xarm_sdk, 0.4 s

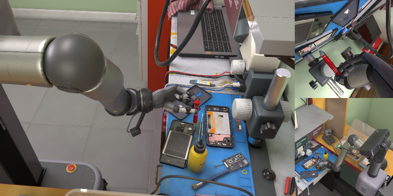R 566 -19 122, 92 -39 -2, 39 92 -7, 6, tips 14 30 104, 21 49 106, 5 47 106, -9 36 46. Camera 487 -531 654, -6 71 -70, 100 9 0
arm.set_servo_cartesian([565.8, -19.2, 121.8, -103.7, 85.9, -126.7])
arm.set_gripper_position(58)
arm.move_thumb(13.7, 30.0, 104.1)
arm.move_index(21.0, 48.9, 106.0)
arm.move_middle(4.6, 47.3, 105.5)
arm.move_ring(-8.6, 36.4, 46.5)

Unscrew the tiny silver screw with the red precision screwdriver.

arm.set_servo_cartesian([565.3, -17.5, 120.1, -107.0, 85.2, -170.1])
arm.set_gripper_position(0)
arm.move_thumb(15.6, 46.1, 98.1)
arm.move_index(18.3, 40.2, 103.0)
arm.move_middle(4.3, 40.4, 102.6)
arm.move_ring(-8.6, 36.4, 46.4)
